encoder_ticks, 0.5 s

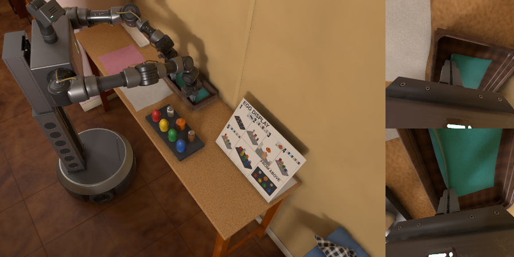R joints 91 0 -127 40 -60 27 28, 696 -147 26, 8 3 -100, 93 35 9, 2. L joints 94 -6 -122 58 -64 15 -92, 624 44 25, 8 3 -100, 93 35 9, 2. Torso joints 716. Camera 376 -1348 1486, 15 56 -82, 97 -25 1
3089,2044,599,2503,1364,2350,2367,2,3119,1981,661,2711,1323,2216,1003,2,716

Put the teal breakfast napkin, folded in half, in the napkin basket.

3090,2044,598,2502,1364,2351,2367,16,3120,1982,662,2714,1322,2215,1004,16,716
